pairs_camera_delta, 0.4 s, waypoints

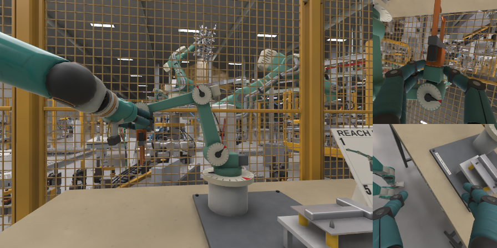R 285 138 81, -47 76 44, 39 -26 88, 109, tips 0 -64 145, 12 63 147, -12 63 147. L -138 5 496, 24 31 92, -97 9 22, 30, tips 0 24 145, 12 -24 147, -12 -23 147. Base. Head 20 0. Camera 279, 0 -100 0

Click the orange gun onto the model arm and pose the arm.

R: position x=+0 y=+0 z=+0 grip=+1 thumb thumb_x=+0 thumb_y=+1 thumb_z=+1 index index_x=+0 index_y=+0 index_z=+0 middle middle_x=+0 middle_y=+0 middle_z=-1 | L: position x=+1 y=+2 z=-1 rotation rx=-0.1 ry=+0.9 rz=+0.6 grip=+9 thumb thumb_x=+0 thumb_y=+5 thumb_z=+0 index index_x=+0 index_y=-5 index_z=+0 middle middle_x=+0 middle_y=-5 middle_z=+0 | base forward=+0 left=+0 turn_left=+0.0
